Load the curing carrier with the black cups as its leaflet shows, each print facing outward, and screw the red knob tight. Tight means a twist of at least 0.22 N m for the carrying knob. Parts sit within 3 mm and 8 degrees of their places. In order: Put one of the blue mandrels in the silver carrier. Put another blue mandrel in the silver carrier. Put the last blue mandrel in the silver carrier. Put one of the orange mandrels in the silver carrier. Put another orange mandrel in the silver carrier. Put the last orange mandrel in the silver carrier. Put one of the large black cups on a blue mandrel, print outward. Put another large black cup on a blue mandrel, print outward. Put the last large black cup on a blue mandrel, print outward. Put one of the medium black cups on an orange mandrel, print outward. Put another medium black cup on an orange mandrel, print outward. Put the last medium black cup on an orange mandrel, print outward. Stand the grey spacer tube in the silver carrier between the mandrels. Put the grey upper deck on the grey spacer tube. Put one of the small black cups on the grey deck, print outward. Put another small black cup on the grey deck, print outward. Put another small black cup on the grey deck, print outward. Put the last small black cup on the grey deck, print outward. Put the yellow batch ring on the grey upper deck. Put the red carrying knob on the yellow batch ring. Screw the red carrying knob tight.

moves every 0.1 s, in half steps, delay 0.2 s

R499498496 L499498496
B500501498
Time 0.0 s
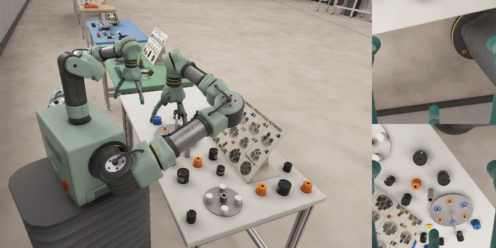C531 R498635481500600500435500576142t500418647i571541647m429541647e541594428 L448642546500600500565500424142t500582647i571459647m429459647e383607556

B498503494
B496506488
L498496497 B495509482
B493513476
B491516470
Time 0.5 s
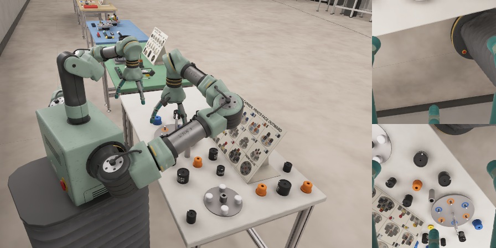C531 R498635479500600500437500578142t500418647i571541647m429541647e540594426 L449642545500600500563500422142t500582647i571459647m429459647e383607558

B490519464
B489522458
B488524453
L499498498 B486527448
B485530443
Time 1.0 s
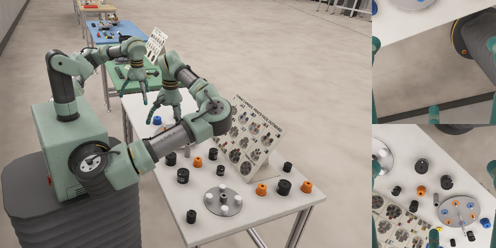C531 R495635473500600500448500585142t500418647i571541647m429541647e530594417 L455642546500600500552500415142t500582647i571459647m429459647e391607566

B484532438
B483534435
B482537431
B481539427
B481540424
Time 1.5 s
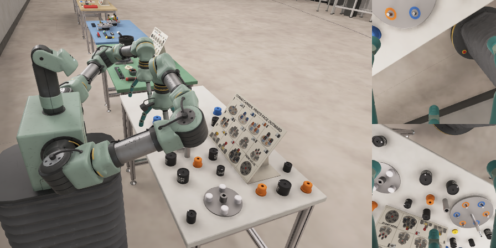C531 R488635464500600500469500595142t500418647i571541647m429541647e510594401 L465642544500600500532500405142t500582647i571459647m429459647e407607577

B480541421
B480543419
R499498498 B479544417
B479544416
B479545415
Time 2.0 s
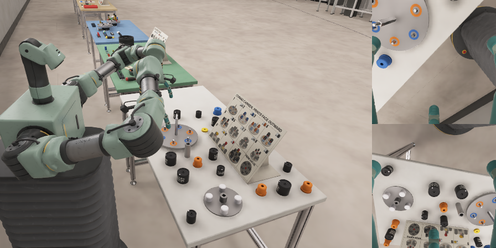C531 R476635455500600500498500600142t500418647i571541647m429541647e480595389 L478642538500600500502500400142t500582647i571459647m429459647e431607587

B479546415
B478545414
B479545415
B479545416
B479544417
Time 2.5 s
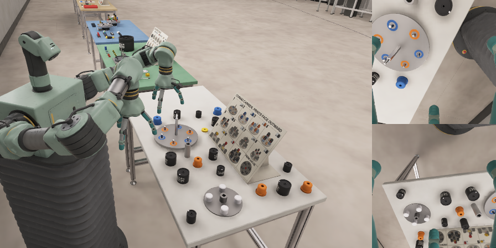C531 R461635450500600500530500595142t500418647i571541647m429541647e443594386 L489642528500600500470500404142t500582647i571459647m429459647e460607589

B479543418
B480542420
B481541423
B481539426
B482537430
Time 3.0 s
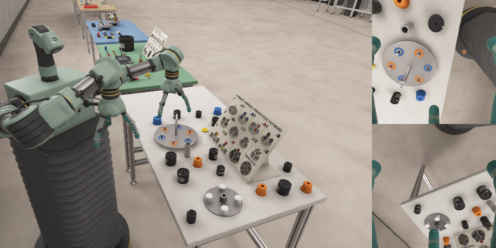C531 R445635450500600500558500582142t500418647i571541647m429541647e409595394 L496642515500600500443500418142t500582647i571459647m429459647e487607582

B483535433
B484533437
B485530442
B486528447
B487525451
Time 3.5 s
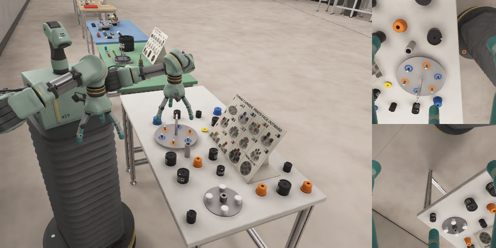C531 R433635453500600500576500565142t500418647i571541647m429541647e383595409 L498642504500600500424500435142t500582647i571459647m429459647e508607570

B488523456
B489520462
B491517468
B493513474
B495510480
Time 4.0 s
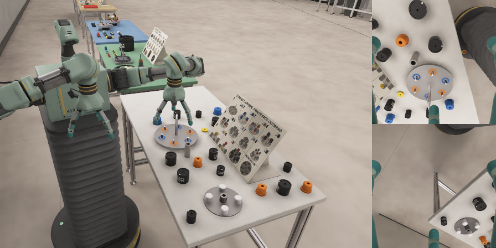C531 R426635457500600500586500551142t500418647i571541647m429541647e368595423 L499642496500600500414500449142t500582647i571459647m429459647e519607559

B496507486
B497504492
hold
hold
hold
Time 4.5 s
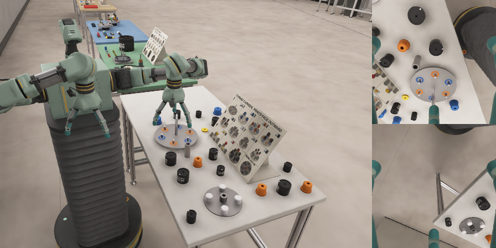C531 R423635458500600500589500546142t500418647i571541647m429541647e362595429 L498642493500600500411500454142t500582647i571459647m429459647e523607554

hold
hold
hold
hold
hold
